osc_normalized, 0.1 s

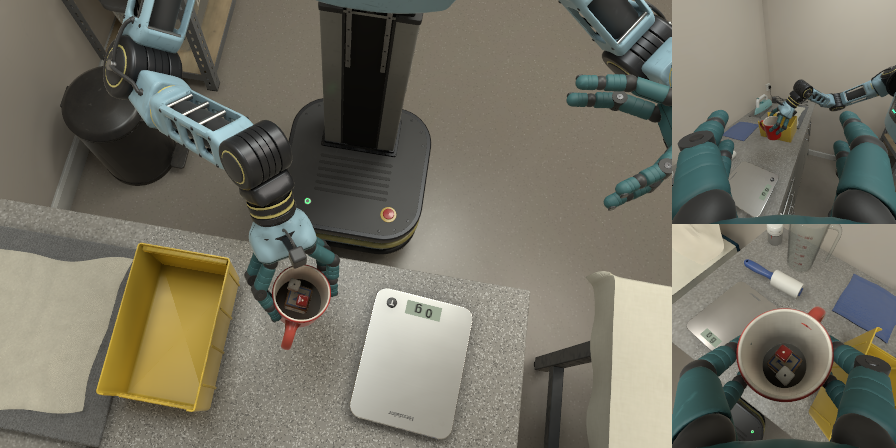R 571 -7 208, 57 31 -76, 57 -82 9, 68, tips 19 -41 131, 19 43 131, -19 42 131, -19 -40 131. L 385 313 432, 36 -93 -7, -93 -35 -5, 112, tips 19 66 131, 19 -66 131, -19 -66 131, -19 66 131. Camera 726 76 1057, -30 -6 -95, -18 98 0

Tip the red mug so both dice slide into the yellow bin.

[0.024, -0.139, 0.027, -0.111, 0.016, 0.008, 0.05, 0.000, 0.000, 0.000, 0.000, 0.000, 0.000, 0.000, 0.000, 0.000, 0.000, 0.000, 0.000, 0.000, 0.000, 0.000, 0.000, 0.000, 0.000, -1.00, 0.000, 0.000, 0.000, 0.000, 0.000, 0.000, 0.000, 0.000, 0.000, 0.000, 0.000, 0.000]
